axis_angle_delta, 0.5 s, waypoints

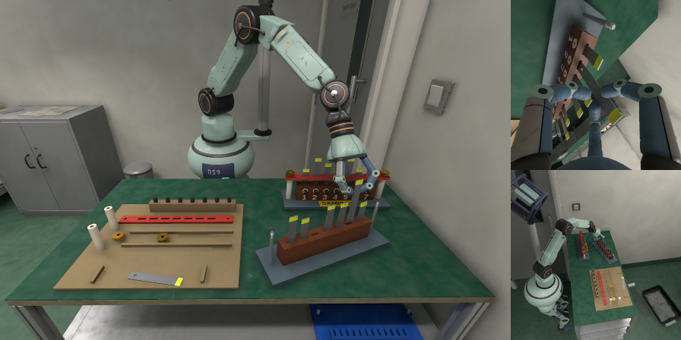R 544 411 161, 51 16 -85, 82 23 53, 19, tips 0 -16 131, 16 6 132, -17 8 132. Base. Camera 1038 148 493, -88 2 -47, 2 100 0

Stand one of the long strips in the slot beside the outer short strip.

position: 0.0 0.0 -1.0; rotation: 0.88 -0.10 -0.47 0.1; gripper: 0.4; thumb: 0.0 -0.1 0.0; index: -0.6 -0.1 -0.3; middle: 0.6 -0.1 -0.3
base: 0.0 0.0 0.0
